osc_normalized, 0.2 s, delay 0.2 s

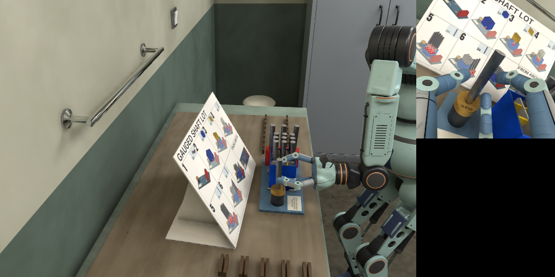R 513 209 119, 95 -32 -6, -32 -95 -2, 40, tips 0 -34 146, 21 13 146, -21 13 146. Base. Camera 873 1107 750, -15 -87 -47, -98 18 -3

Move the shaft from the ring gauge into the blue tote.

[-0.039, 0.017, 0.018, 0.218, 0.280, 0.124, 0.44, 0.000, 0.000, 0.000, 0.006, -0.003, 0.000, 0.000, 0.000, 0.000, 0.000, 0.000, 0.000]
